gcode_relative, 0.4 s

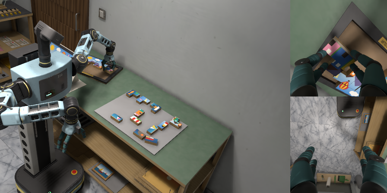R 461 -191 290, 0 0 -100, 0 100 0, 112, tips 19 -66 131, 19 66 131, -19 66 131, -19 -66 131. L -81 728 77, 1 0 -100, -67 -74 0, 55, tips 19 36 131, 19 -35 131, -19 -35 131, -19 37 132. Base. Camera 1161 -830 1301, -38 71 -59, 81 56 15

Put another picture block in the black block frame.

T1 G91 G1 X-0.3 Y-0.1 Z0.1
T2 G91 G1 X-11.8 Y4.4 Z-1.7 A0.0 B0.0 C3.1 S40.0
